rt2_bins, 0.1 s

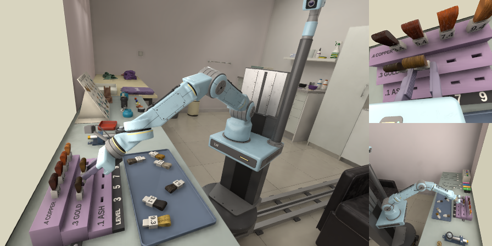R 862 -42 868, 73 -29 -62, -40 -92 -3, 28. Base. Camera 983 475 1215, -66 -66 -35, -73 68 9

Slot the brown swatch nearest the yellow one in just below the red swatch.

0 128 128 128 126 128 129 191 128 128 128
